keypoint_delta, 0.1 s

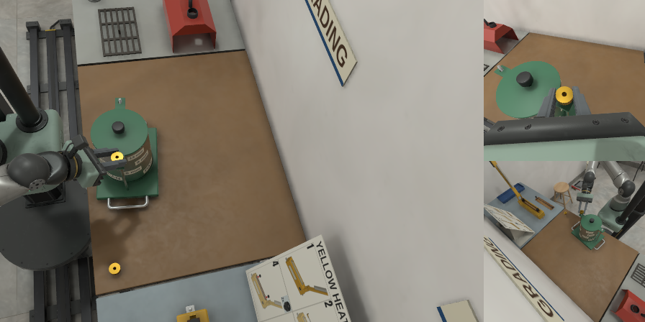R -199 917 465, 64 59 50, 62 0 -78, 28. Base. Camera 1149, 12 88 46, 99 -13 0

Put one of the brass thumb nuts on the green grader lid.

R500504500517501478483501522 B500500500
